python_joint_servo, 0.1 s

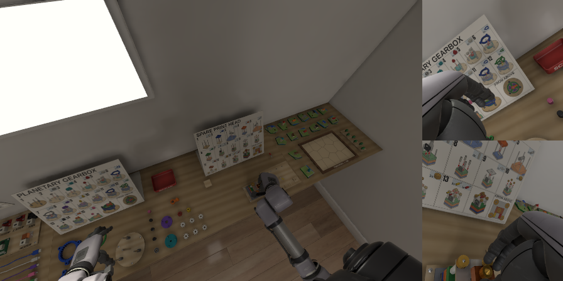R joints -30 7 122 -21 -65 48, 294 -358 132, -1 0 -100, 78 -63 -1, 19, tips 15 29 124, 22 64 126, 5 63 125, -12 42 57, -28 40 51. L joints -19 19 133 11 -76 14, 369 319 220, 0 0 -100, -100 0 0, 96, tips 15 12 123, 26 -105 124, 5 -106 125, -16 -106 122, -40 -102 103. Torso joints 711. Base. Head -28 58. Camera 221 -32 910, 47 -25 -85, -47 -88 0
right.servo_j([-0.531, 0.121, 2.125, -0.361, -1.139, 0.841])
right.gripper.move(0.019)
right.move_thumb(0.015, 0.029, 0.124)
right.move_index(0.022, 0.064, 0.126)
right.move_middle(0.005, 0.063, 0.125)
right.move_ring(-0.012, 0.042, 0.057)
right.move_little(-0.028, 0.040, 0.051)
left.servo_j([-0.331, 0.337, 2.327, 0.193, -1.328, 0.236])
left.gripper.move(0.096)
left.move_thumb(0.015, 0.012, 0.123)
left.move_index(0.026, -0.105, 0.124)
left.move_middle(0.005, -0.106, 0.125)
left.move_ring(-0.016, -0.106, 0.122)
left.move_little(-0.040, -0.102, 0.103)
torso.move(0.711)
base.move(0.000, 0.000, 0.000)
head.move(-0.488, 1.013)

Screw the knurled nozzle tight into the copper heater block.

right.servo_j([-0.641, 0.400, 2.177, 0.030, -0.917, 0.497])
right.gripper.move(0.021)
right.move_index(0.023, 0.066, 0.126)
right.move_middle(0.005, 0.064, 0.125)
right.move_ring(-0.012, 0.040, 0.063)
right.move_little(-0.028, 0.039, 0.056)
left.servo_j([-0.330, 0.334, 2.326, 0.190, -1.328, 0.234])
